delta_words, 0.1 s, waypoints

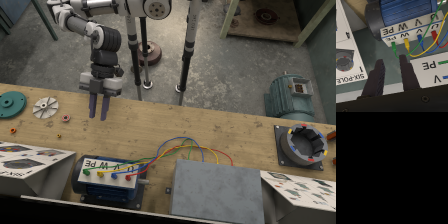R -190 575 284, -17 67 -72, 97 0 -22, 25. Camera 854, 4 89 46, 100 -4 0

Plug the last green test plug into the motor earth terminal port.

R right 2 up 8 away 10 tipaway 0
